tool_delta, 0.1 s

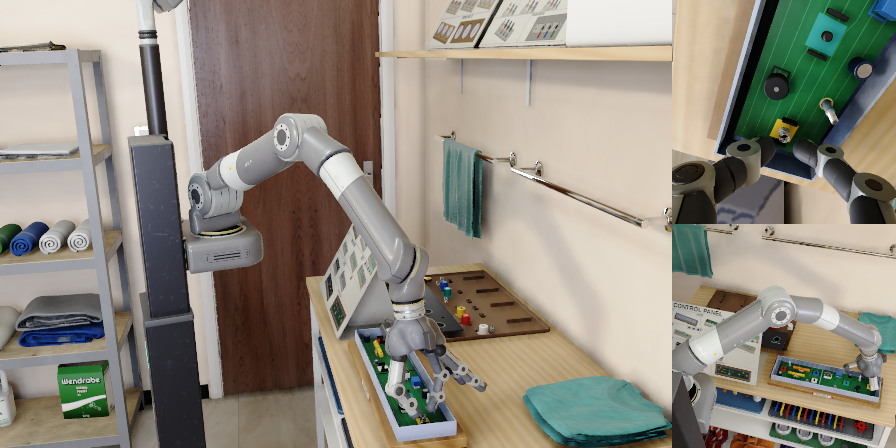R 143 666 1136, 11 98 -18, 88 -1 48, 16, tips 0 -20 176, 30 122 159, 0 19 179, -30 121 160. Base. Camera 738, -1 26 97, 100 4 0

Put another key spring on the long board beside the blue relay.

R501512472500501502500t500500500i500502498m500500500r500504496 B500500500
